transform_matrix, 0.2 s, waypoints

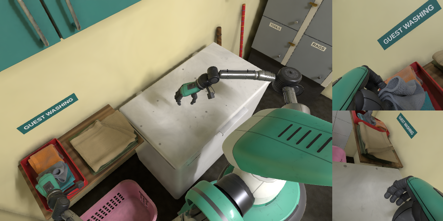R 511 -102 1001, 5 6 -100, 59 80 8, 50, tips 15 14 124, 21 79 125, 4 79 125, -13 80 122, -28 81 109. L 608 620 940, 57 3 -82, -82 -13 -56, 0, tips 11 -42 121, 16 -60 125, 6 -45 62, -10 -43 56, -22 -42 51. Base. Camera 29 359 1906, 46 -32 -83, -61 -79 -4
right matrix: -0.803 0.594 0.048 0.511 0.596 0.801 0.061 -0.102 -0.002 0.077 -0.997 1.001; gripper: 0.050; thumb: 0.015 0.014 0.124; index: 0.021 0.079 0.125; middle: 0.004 0.079 0.125; ring: -0.013 0.080 0.122; little: -0.028 0.081 0.109
left matrix: 0.124 -0.816 0.565 0.608 -0.991 -0.128 0.034 0.620 0.045 -0.564 -0.824 0.940; gripper: 0.000; thumb: 0.011 -0.042 0.121; index: 0.016 -0.060 0.125; middle: 0.006 -0.045 0.062; ring: -0.010 -0.043 0.056; little: -0.022 -0.042 0.051
base: 0.000 0.000 0.000

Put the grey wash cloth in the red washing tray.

right matrix: -0.803 0.594 0.048 0.511 0.596 0.801 0.060 -0.102 -0.003 0.077 -0.997 1.001; middle: 0.004 0.078 0.125; little: -0.028 0.082 0.109
left matrix: 0.123 -0.816 0.564 0.600 -0.991 -0.127 0.033 0.620 0.045 -0.563 -0.825 0.934; thumb: 0.020 -0.075 0.102; index: 0.024 -0.022 0.101; middle: 0.006 -0.045 0.063; ring: -0.011 -0.043 0.055; little: -0.021 -0.041 0.052
